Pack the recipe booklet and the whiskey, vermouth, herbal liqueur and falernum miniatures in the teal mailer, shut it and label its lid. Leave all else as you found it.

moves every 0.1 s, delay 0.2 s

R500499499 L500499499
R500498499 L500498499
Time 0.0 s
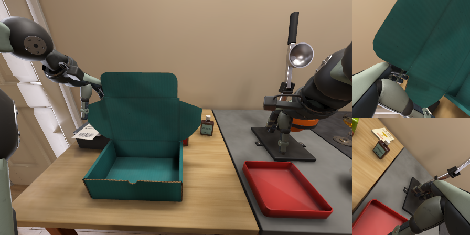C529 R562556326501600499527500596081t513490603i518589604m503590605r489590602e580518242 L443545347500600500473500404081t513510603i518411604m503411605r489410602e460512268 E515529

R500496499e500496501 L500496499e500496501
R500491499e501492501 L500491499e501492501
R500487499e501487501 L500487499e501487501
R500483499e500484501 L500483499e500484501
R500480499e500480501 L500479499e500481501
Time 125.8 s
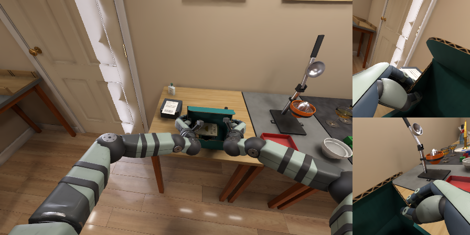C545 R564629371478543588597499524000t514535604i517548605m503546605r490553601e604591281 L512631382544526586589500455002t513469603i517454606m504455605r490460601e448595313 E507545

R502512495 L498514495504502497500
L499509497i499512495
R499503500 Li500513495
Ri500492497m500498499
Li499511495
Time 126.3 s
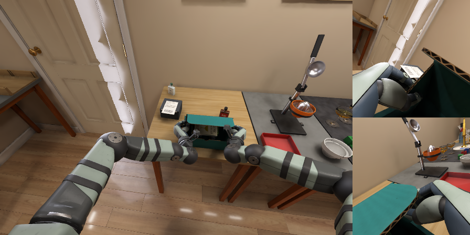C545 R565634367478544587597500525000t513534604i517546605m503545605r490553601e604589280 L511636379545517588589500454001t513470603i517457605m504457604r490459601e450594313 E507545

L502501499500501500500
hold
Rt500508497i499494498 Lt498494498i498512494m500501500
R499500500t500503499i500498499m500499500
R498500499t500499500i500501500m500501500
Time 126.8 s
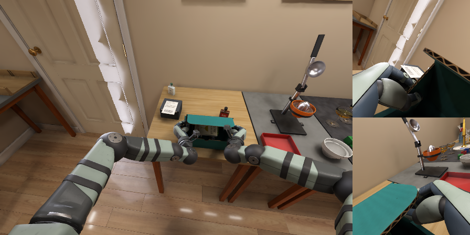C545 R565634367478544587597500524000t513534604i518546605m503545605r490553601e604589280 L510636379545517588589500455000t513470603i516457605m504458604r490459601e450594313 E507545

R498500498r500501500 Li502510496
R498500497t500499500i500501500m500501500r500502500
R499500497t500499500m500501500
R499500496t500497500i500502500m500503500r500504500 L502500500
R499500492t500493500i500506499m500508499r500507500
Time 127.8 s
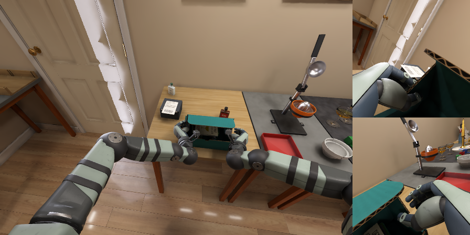C545 R567634359477546586596498527031t513519604i517564605m503562605r489568602e609587275 L511636379545517588589500454000t513471603i519458605m504458604r490459601e450594312 E507545

R526472495490485484500t500489500i500507500m500509500r500509500
R517468502489482481500t500493500m500506500
R508465510488481479500r500501500
R502465514488481478500r500498500
R498465515487481478500
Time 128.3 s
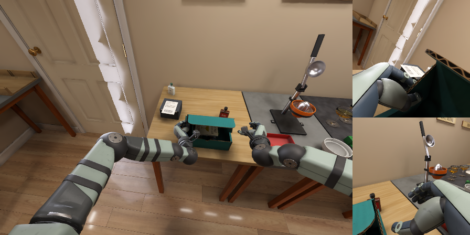C545 R577621358472566569582478554055t512505604i518573605m503573605r489580603e617572264 L511636379545517588589500454000t513471604i519458605m504458604r490459601e450594313 E507545

R495466515487481479500r500497500
R488469514488481479500r500497500
R479474512488481479500r500497500
R465480510488481479500r500497500e472476528 Lt498493498i498510495
R454486508488482479500e464478533
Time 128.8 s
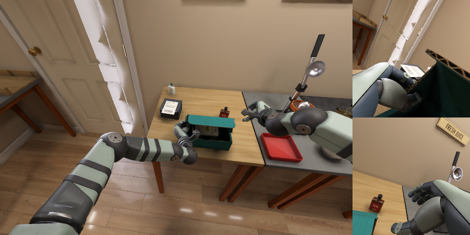C545 R574607365481587546551468580056t512505604i518573605m503574605r489576603e613561267 L511636379545517587589500454000t513471604i519458605m504458604r490459601e450594313 E507545

R448492506489483481500
R448498504491486484500
R457507502494491490500
R468516499497495495500
R481521497499498498500
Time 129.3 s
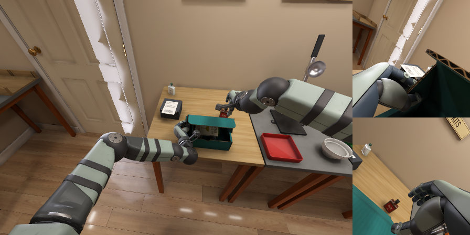C545 R552603368501597526515474596056t512505604i518573605m503574605r490574603e596550282 L511637379545517587589500454000t513471604i519459604m504458604r490459601e450594312 E507545

R491523495
R497523497
R499522500e501516506
R501521504
R501520507
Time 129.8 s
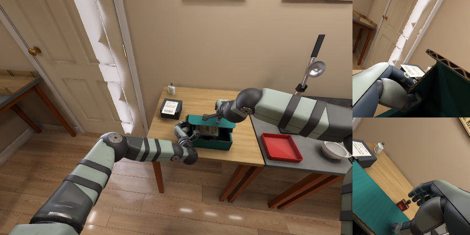C545 R545614367503597524511476596056t512505604i518573605m503574605r490574603e589552288 L511637379545517587589500454000t513471604i519459604m504458604r490459601e450594312 E507545

R502518509
R501514510t500503500
R501509506
Rt501506500
Rt501507501
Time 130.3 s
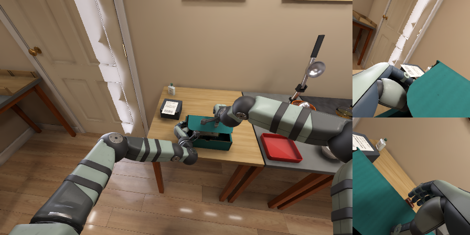C545 R545623371503597524511476596060t512501604i518573605m503574605r490574603e588558291 L511637379545517587589500454000t512471604i519459604m504458604r490459601e451594313 E507545

Rt501507501
Ri500497500m500498500r500499500
R501502501500500500500t500508500i500493500m500495500r500496500
R502504502t500511500m500491500r500492500
R503506503499500500500t500501500i500494500m500495500r500490500
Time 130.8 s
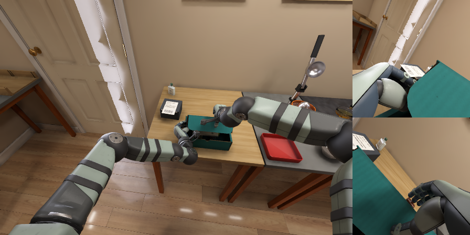C545 R545623371503597524511476596058t512502604i518572605m503573605r490574603e588559291 L511637379545517587589500454000t512471604i519459604m504458604r490459601e451594313 E507545

R504506503i500495500m500495500r500495500
R504506503499500500500t500503500i500499500m500501500r500495500
R504507502t500511500i500498500m500499500 Lt500492498m500499500
R504507502499500500500
R504506501
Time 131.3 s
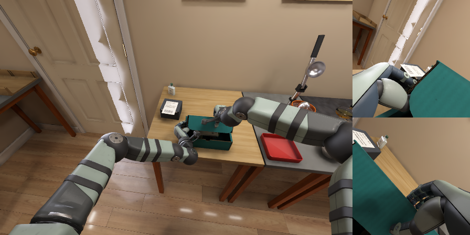C545 R546626373503598521511478597050t514503604i518565605m503566605r490564603e587560291 L511637379545517587589500454000t512472604i519459604m504458604r490459601e451594312 E507545

R503504501 Lt501492498m500502500
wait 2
Lt500494498i498508496m500500499r500499501
Lt500496499i499505498m500499500
Lt500499500i499501500m500499500r500499500
Lt501500500i501500500r500500499
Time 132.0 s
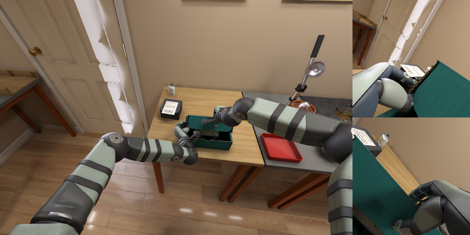C545 R547627373502598520511479597044t515508604i518563605m503565605r490562603e587561292 L511637379545517587589500454000t513472604i519459604m504458604r490459601e451594313 E507545

Lt500501500i500499500
Lm500499500r500499500
Lt500501500i500499500r500498500
Lt501503500i500497500m500496501r500496500
Lt501508500i500491500m500491501r500491500
Lt501509500i500489501m500489501r500491501
Lt501509500i499490500m500491500r500490501
Lt501507500i499494500r500493501
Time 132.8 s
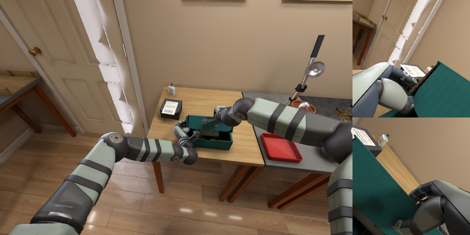C545 R547627373502598520511479597043t515508604i518564605m503565605r490562603e587561292 L511637379546517587589500454012t512476604i519453605m504452605r490453601e451594313 E507545

Rr500499499 Lt501506500
L500499498
Rr500498499 L499500491
Rr500499500 L496501484t502502500
L490500479
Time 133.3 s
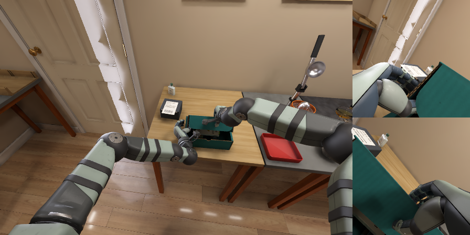C545 R547627373502598521511479597043t514509604i518564605m503565605r489562602e587561291 L511637378546517587589500453026t512484604i518445605m504445605r490444602e450594312 E507545

R501502499 L481497477t501499500
R501504497503501499500i500499500 L468491481t500496500
R500506495506501499500 L458484487t499493500
R500509493509500499500t499503500 L454476494t499492500
R500511492511500499500 L459473498
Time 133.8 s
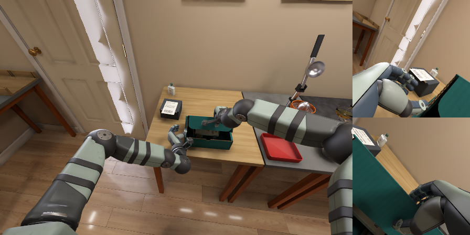C545 R547628373503597523512477597042t514510604i518564605m503565605r489563602e587561291 L501635369546517587589500454027t513484604i518445605m504445605r490444602e442591313 E507545

R500513492512500498500 L467473502t500497500
R500514492513500498500t500503500 L476477504
R500514492514500498500t500507500i500495500m500496500 L486486503
R500514492513500499500r500499500
R500513493512500499500
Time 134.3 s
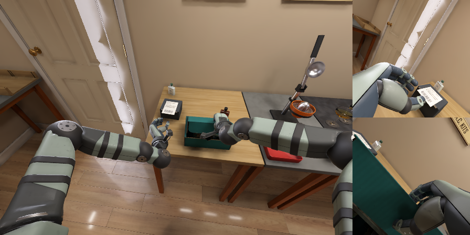C545 R547633370505591542511458590042t514510604i518564605m503565605r489562602e592565290 L484622369546517587589500454021t513478604i518445605m504445605r490444602e424580311 E507545

R500512495511500499500r500498500
R500510496509500499500
R500507497507500499500
R500504498504500499500
hold
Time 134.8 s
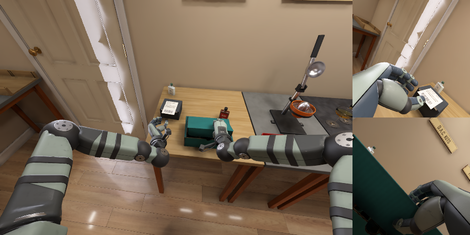C545 R547638367507581559510441580039t514511604i518562605m503563605r489561602e589566292 L484622369546517587589500454020t513478604i518445605m504445605r490444602e422579311 E507545

hold
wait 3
L501499500
hold
hold
hold
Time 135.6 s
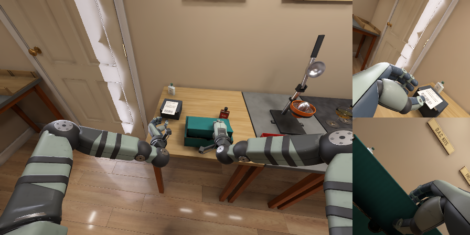C545 R547639367507580560509440579039t514511605i518562605m503563605r489561602e588566292 L484622369546517587589500454020t513478604i518445605m504445605r490444602e422579310 E507545

R500499499496500501500t500503500i500498500m500499500e509508496 Lt500504500i500495500m500495500r500495500
R500497499492500501500t501500500i500499500m500499500r500499500e516513492 Lt500508500i500492500m500491500r500492500
R501496498490500501500t500499500i500501500m500501500r500501500 Lt500511500i500489500m500489500r500489500
R500496497489500501500 Lm500492500
R500497496488500502500t500502500i500501500m500501500r500502500 Lm500495500r500495500
R500498495488500502500t500502500m500501500
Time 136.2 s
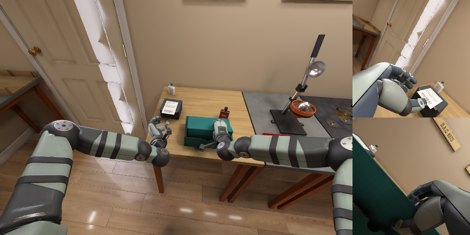C545 R546638366507585552510447584044t514507605i518563606m503564606r489562602e593569289 L484622369546517587589500454034t513484604i518438605m504437605r490437602e422579310 E507545

R500499495489500501500t500499500i500504500m500504500r500505500
R500501494490500501500t499494500i500510499m500509499r500511500
R499503492492500501500t499491500i500514499m500513498r501514500
R499506492494500501500t499489500i500517498m500515498r501515499
R499510492496500500500t499489499i499517498m500516498r500514498
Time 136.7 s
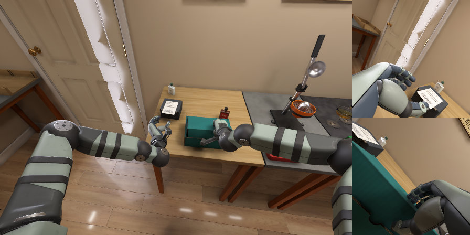C545 R546638364504594533511466594056t514504605i518573605m503574606r489571603e594570289 L484622369546517587589500454044t513489604i518433605m504432605r489432602e422579310 E507545

R499514492t500489498i499513497m500517498r500516498e500510501
R499517492t500493498i500509497m500513498
R500518493t500497499i500499500m500508499r500508499
R500519494i501496502m500502501r500504500
R499518494t500501501i500495502m500493503r500498501
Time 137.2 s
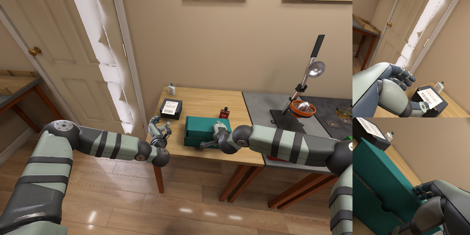C545 R546643360504596529511470595081t513490603i517593602m503596603r490592601e595572289 L484622369546517587589500454044t513489604i518433605m504432605r489432602e422579310 E507545

R499512495500500500500i500495502m500491503r500495502
R499507496i500494503m500491502r500494502
R499504498i500494502m500492501r500496501
R499502498i500494502m500491501
R500494498
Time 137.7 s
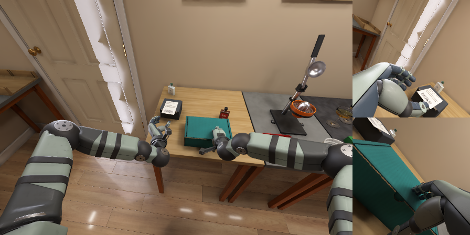C545 R546649358504595530512470595081t513490603i518591603m503595604r490591602e594575289 L484622369546517587589500454044t513489604i518433605m504432605r489432602e422579310 E507545

R500485498m500493501
R500473499m500498501
R499466498499498500500i500504499m500502500
R498465492497492499500e510482490
R498469486494484498500i500505499m500503500e518482483
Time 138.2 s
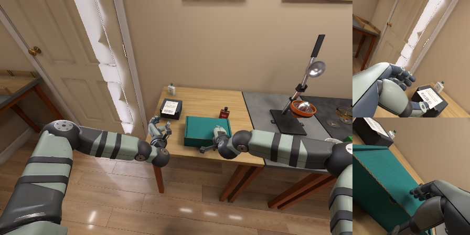C545 R546644358504596529511471595081t513491604i518583606m503585605r490589602e595572288 L484622369546517587589500454044t513489604i518433605m504432605r489432602e422579310 E507545

R498478481491477498500e521487481
R497486479489473498500m500501500
R497492478489472498500
R496493480489474498500
R497495482491478498500
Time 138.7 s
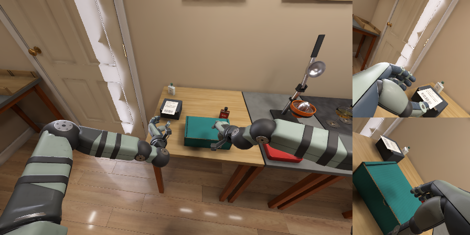C545 R545631351499598517481483597081t513491604i518586605m503589606r490589602e603564281 L484622369546517587589500454044t513489604i518433605m504432605r489432602e422579310 E507545

R497495486493483498500
R498497491496490499500
hold
hold
hold
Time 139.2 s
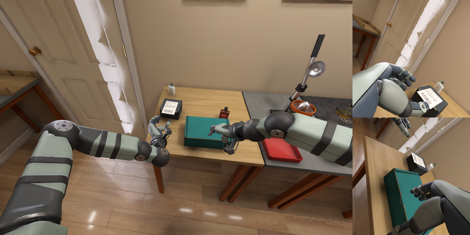C545 R543629343499600503449497586081t513491604i518586605m503589605r490589602e606561276 L484622369546517587589500454044t513489604i518433605m504432605r489432602e422579310 E507545

hold
hold
R500501499
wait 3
L498502502497500493500
L496506506494500485500
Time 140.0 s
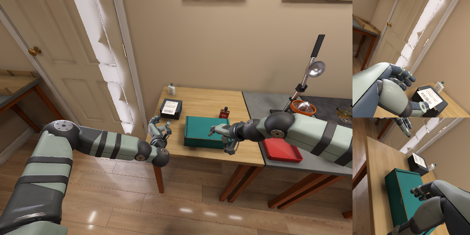C545 R543629343499600503448497586081t513491604i518586605m503589605r490589602e607561276 L484622369546517587589500454044t513489604i518433605m504432605r489432602e422579310 E507545

L491516516492501478500
L488523526492502474500
R499499499 L490525529489502472500
L493523527487501471500e485537485
L495521522485499472500e492534487
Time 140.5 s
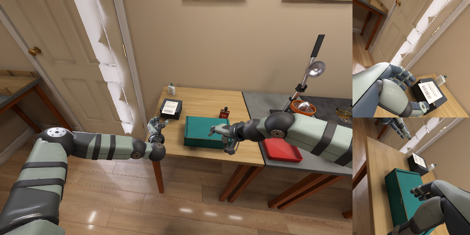C545 R543629343499600503448497586081t513491604i518586605m503589605r490589602e607561276 L481627376551512585584471454044t513489604i518433605m504432605r489432602e416584308 E507545

L498517520484498473500
L500515518482496474500
L501513517481495474500
L502510517481494474500
L503508517482493475500
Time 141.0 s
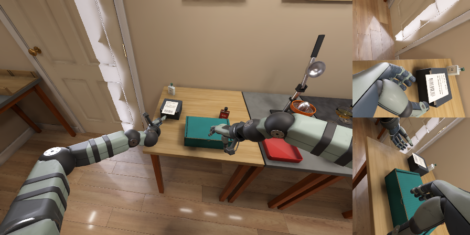C545 R543629343499600503448497586081t513491604i518586605m503589605r490589602e607561276 L479639389553508584555421473044t513489604i518433605m504432605r489432602e414601302 E507545

L505508517483492476500
L506509517484492477500
L507509517486494479500
L507509515489496483500
L505506509494498491500
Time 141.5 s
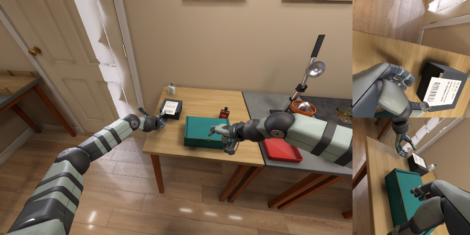C545 R543629343499600503448497586081t513491604i518586605m503589605r490589602e607561276 L480644398547512588519402503044t513489604i518433605m504432605r489432602e422603305 E507545

L501501503499499497500
hold
L499499498
L500499499t500498500i500501500m500501500r500502500
L500500504t500494500i500505500m500505500r500505500
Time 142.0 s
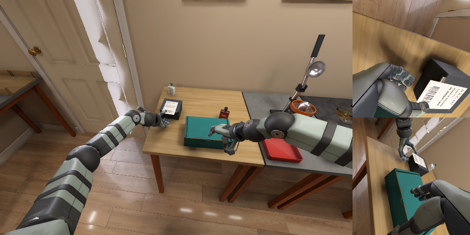C545 R543629342499600503448497586081t513491604i518586605m503589605r490589602e607561276 L482647402545513588503401513044t513489604i518433605m504432605r489432602e427603307 E507545

L501500509500501500500
L503500511i500505500m500505500r500505500
L505499510t500496500i500504500m500505500r500505500
L504499508i500504500m500505500r500505500
L504498506t500497500i500504500m500505500r500505500
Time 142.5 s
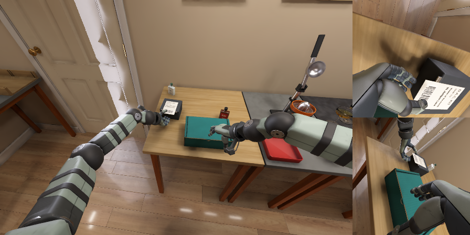C545 R543629343499600503448497586081t513491604i518586605m503589605r490589602e607561276 L483648406546513588503401513033t513484604i518438605m504438605r490438602e433601309 E507545

L502499503t500497500i500504500m500505500r500505500
Lt500497500i500504500m500505500r500505500
Lt500496500i500504500m500505500r500505500
Lt500496500i500504500m500505500r500505500
Lt500496500i500504500m500505500r500505500
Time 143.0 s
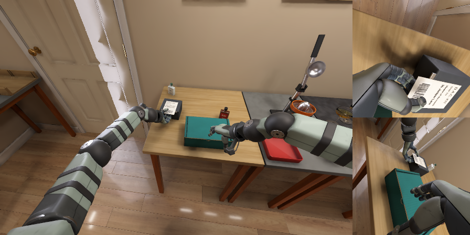C545 R543629342499600503448497586081t513491604i518586605m503589605r490589602e607561276 L485648409546513588503401513023t513480604i518444605m504444605r490444602e436600310 E507545

Lt500496500i500504500m500505500r500505500
Lt500496500i500504500m500505500r500505500
Lt500496500i500504500m500505500r500505500
Lt500496500i500504500m500505500r500505500
Lt500496500i500504500m500505500r500505500
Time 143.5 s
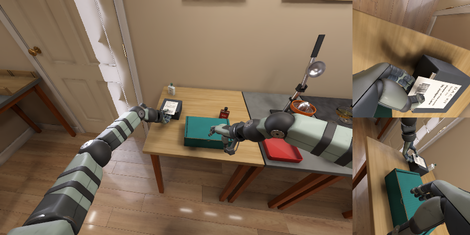C545 R543629342499600503448497586081t513491604i518586605m503589605r490589602e607561276 L485647409546513588503401513010t513474604i518450605m504452605r489453602e436600310 E507545

Lt500496500i500505500r500503500
Lt499496500i500505500
Lt499495500i500504500
Lt500498499i500501499r500502500
Lt501493497i499503498m500503498r500504500
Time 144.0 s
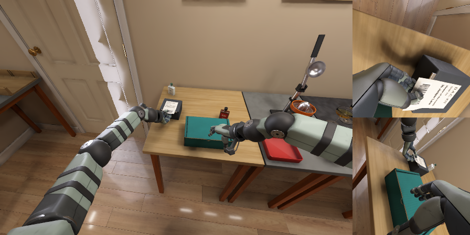C545 R543629342499600503448497586081t513491604i518586605m503589605r490589602e607561276 L485647409546513588503401513000t513469605i518456606m504457606r489458602e436600310 E507545

Lt501488495i499505497m500505497
R501499499t500505501i500499500m500499500r500499500 L500498498t501487495i499506498
R508499498t500508501i500496500m500495500r500495500 L499491494r501503498
R517499496t499511501i500493500m500492500r500492500 L498484490r501503498
R524499495t499511500i500493499m500489500r500490500 L497480487i500506497
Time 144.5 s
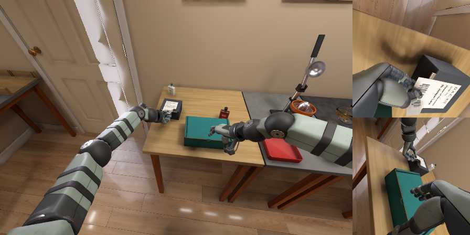C545 R544629342499600503448497586081t513493604i517584606m503588605r490588602e607561275 L485647408546513588503401513000t513467604i517458605m503458605r489460603e435600310 E507545

R527499495t500511500m500489500r500489500e513507485 L497479487i500507497r499500500
R526500496t500510500i500494499m500489500r500489500 L496477486r500499500
R522500497t500506500i500493500m500489500r500489500 L496475484e486498497
R512499498t500505500i500490500m500489500r500490500 L495470480499502501500i499506497m500503499r501501500
Rt500504500i500495500m500495500r500495500 L495468475498505502500
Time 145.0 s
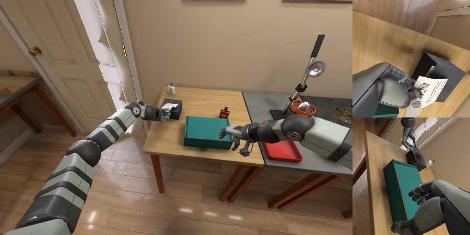C545 R555629341499600503448497586055t513507605i517575605m503574605r490574602e613563269 L483638403546513588503401513000t513467604i518458605m503459604r489462602e428599309 E507545

Ri500495500m500496500r500496500 L497468471496511505500
Rt500503500i500496500 L500475468493517509500
R500500499i500497500m500498500 L502481471491518511500e501469507
Rt500500499 L503487476491515510500e505470507
Rt500501500 L502493486e505481505
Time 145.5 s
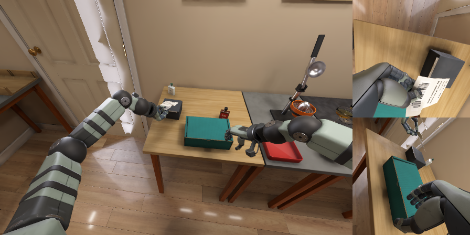C545 R558629341499600503448497586038t513514605i517565605m503564605r490565602e614564267 L483622389559524577515403519000t513467604i518458605m503459605r490462602e420589309 E507545

R500499499 L501498494498503502500
L499500498t499489496r500502499
hold
hold
hold
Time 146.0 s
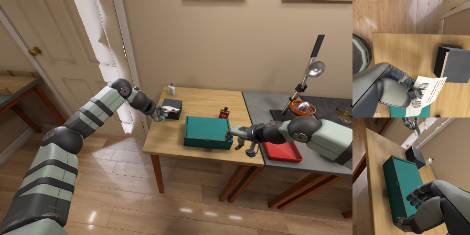C545 R558629341499600502448497586036t513515605i517564605m503563605r490564602e614564267 L484621384565533569524406523000t513467604i518458605m503459605r490462602e421584309 E507545

hold
R500498499
hold
hold
hold
